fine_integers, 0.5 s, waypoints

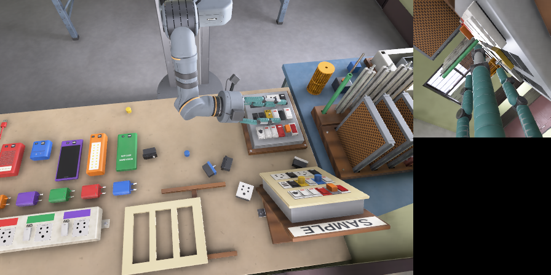R 613 261 84, 0 97 -24, 0 -24 -97, 59. Base. Camera 1081 -36 773, -49 7 -87, 13 99 1
61318,26148,8417,-18085,-60,25,5906,0,0,0

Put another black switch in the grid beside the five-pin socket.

64327,22233,9826,-20809,-4972,-3971,5007,0,-16,0
